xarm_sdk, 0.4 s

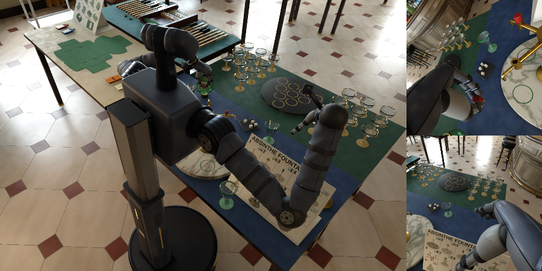R 330 -391 521, -1 50 -87, 100 0 0, 96, tips 15 -12 123, 21 106 124, 4 106 125, -13 107 122, -28 104 102. L 455 237 299, 4 4 -100, -66 75 0, 9, tips 15 -32 124, 24 -55 125, 7 -58 125, -10 -43 56, -22 -42 51. Base. Camera -445 -698 1193, 50 52 -70, 73 -68 2
right.set_servo_cartesian([329.7, -391.3, 521.1, -179.7, -29.9, 90.1])
right.set_gripper_position(850)
right.move_thumb(15.0, -12.1, 123.0)
right.move_index(21.1, 105.7, 124.2)
right.move_middle(4.0, 106.4, 125.3)
right.move_ring(-12.5, 106.7, 121.6)
right.move_little(-28.1, 104.4, 102.2)
left.set_servo_cartesian([455.2, 237.5, 298.5, 179.8, 3.3, -139.0])
left.set_gripper_position(81)
left.move_thumb(14.9, -32.3, 124.3)
left.move_index(23.5, -55.3, 125.5)
left.move_middle(6.8, -57.7, 125.5)
left.move_ring(-10.0, -42.8, 55.9)
left.move_little(-21.8, -41.7, 51.1)
base.move(0.0, 0.0, 0.0)

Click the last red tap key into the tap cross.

right.set_servo_cartesian([329.8, -391.3, 521.0, -179.7, -30.0, 90.1])
right.move_thumb(14.9, -12.0, 123.1)
right.move_index(21.1, 105.6, 124.3)
right.move_middle(3.9, 106.3, 125.3)
right.move_ring(-12.6, 106.7, 121.6)
right.move_little(-28.2, 104.3, 102.2)
left.set_servo_cartesian([404.9, 148.0, 317.2, 179.7, 3.6, -162.1])
left.set_gripper_position(0)
left.move_thumb(15.0, -46.4, 120.2)
left.move_index(22.4, -50.3, 123.3)
left.move_middle(5.9, -47.8, 120.6)
left.move_ring(-10.1, -43.1, 55.7)
left.move_little(-21.4, -41.7, 51.1)
base.move(0.1, 0.0, 0.0)
